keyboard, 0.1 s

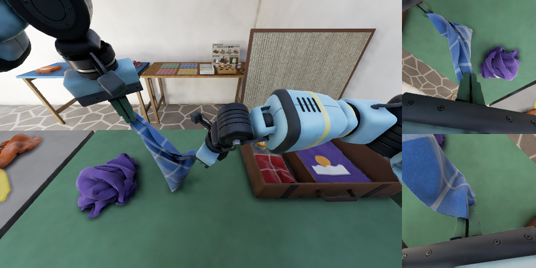R -1 355 288, -33 89 32, 49 -13 86, 2. L -177 188 277, 0 98 22, -89 10 -45, 2. Base. Head 0 41. Camera 1378, 0 66 75, 100 0 0

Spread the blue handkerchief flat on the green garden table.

R> d4 r6 s3 q1 l1 x1 L> a3 f1 s2 k1 e4 j1 z2
